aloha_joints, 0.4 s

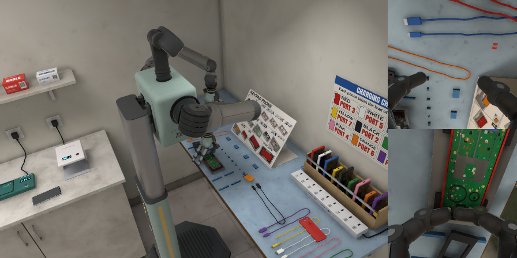R joints 72 -10 -114 98 -72 -20 4, 274 100 878, -1 0 -100, -97 -25 1, 3, tips 0 -11 130, 23 103 129, 0 9 130, -23 103 129. L joints 103 60 -125 115 -66 -5 -38, 438 339 992, 0 1 -100, 100 -1 0, 64, tips 0 41 140, 23 -101 130, 0 -40 141, -23 -103 129. Torso joints 882. Base. Camera -286 -1141 2066, 29 75 -59, 90 -43 -10
[1.797, 1.055, -2.188, 2.012, -1.145, -0.082, -0.670, 0.51, 0.000, 0.041, 0.140, 0.023, -0.101, 0.130, 0.000, -0.040, 0.141, -0.023, -0.103, 0.129, 1.249, -0.179, -1.992, 1.705, -1.250, -0.356, 0.072, 0.02, 0.000, -0.011, 0.130, 0.023, 0.103, 0.129, 0.000, 0.009, 0.130, -0.023, 0.103, 0.129, 0.882, 0.000, 0.000, 0.000]

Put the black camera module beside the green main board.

[1.798, 1.055, -2.188, 2.012, -1.146, -0.082, -0.670, 0.50, 0.000, 0.041, 0.140, 0.023, -0.102, 0.130, 0.000, -0.041, 0.141, -0.023, -0.103, 0.129, 1.270, -0.175, -1.968, 1.738, -1.277, -0.342, 0.099, 0.03, 0.000, -0.011, 0.129, 0.023, 0.103, 0.129, 0.000, 0.009, 0.130, -0.023, 0.103, 0.129, 0.882, 0.000, 0.000, 0.000]
